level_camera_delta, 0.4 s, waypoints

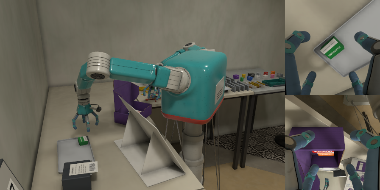R 53 611 1663, -26 85 -46, 32 -38 -87, 80, tips 0 -47 123, 46 0 123, 0 46 123, -47 0 123. L -306 601 1205, 0 100 1, 39 1 -92, 96, tips 0 55 123, 55 0 123, 0 -55 123, -55 0 123. Base. Camera 1538, 0 34 94, 100 1 0

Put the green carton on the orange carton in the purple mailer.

R500500500500500500499t500500500i500500500m500500499r500500500 L477553512500501500475t500487500i488500500m500512500r512500500 B500500500
